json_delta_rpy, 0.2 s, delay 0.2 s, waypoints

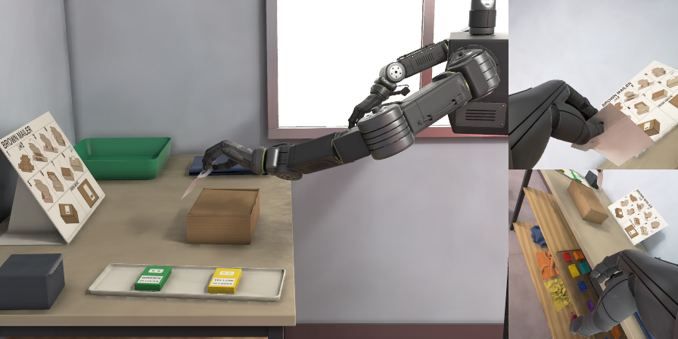R 366 -320 962, 4 4 -100, 71 71 6, 62, tips 12 2 105, 18 77 105, 4 77 105, -11 77 102, -23 77 91. L 670 308 992, 83 5 -56, -56 -3 -83, 0, tips 13 -36 103, 18 -44 105, 4 -45 105, -10 -43 102, -22 -42 92. Base. Camera 102 1937 1425, 26 -93 -25, -96 -26 -2

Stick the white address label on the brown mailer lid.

{"right": {"position": {"x": 2.5, "y": 2.2, "z": -0.4}, "rotation": {"roll": 0.3, "pitch": -0.1, "yaw": 0.1}, "grip": 0.76, "thumb": {"thumb_x": -0.4, "thumb_y": 0.4, "thumb_z": -0.1}, "middle": {"middle_x": 0.2, "middle_y": 0.1, "middle_z": 0.0}, "ring": {"ring_x": 0.0, "ring_y": -0.1, "ring_z": 0.0}, "little": {"little_x": -0.3, "little_y": 1.1, "little_z": -0.7}}, "left": {"position": {"x": 2.6, "y": 2.3, "z": -2.6}, "thumb": {"thumb_x": 1.4, "thumb_y": -9.5, "thumb_z": -3.8}, "index": {"index_x": -0.7, "index_y": 7.9, "index_z": -3.3}, "middle": {"middle_x": 0.1, "middle_y": 3.2, "middle_z": -1.5}, "ring": {"ring_x": -0.4, "ring_y": 0.9, "ring_z": -0.7}}}
